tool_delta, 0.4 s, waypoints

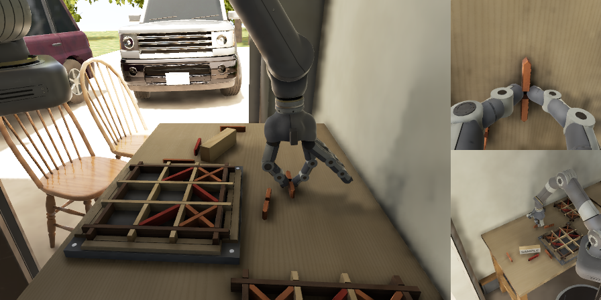R 149 365 577, 9 100 0, 99 -9 -7, 4, tips 0 -16 175, 30 122 159, 0 12 178, -30 122 159. Base. Camera 396, -1 44 90, 100 3 0

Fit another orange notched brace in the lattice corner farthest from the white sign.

R500505444500500499496t500503499i500488509m500494498r500489508 B500500500
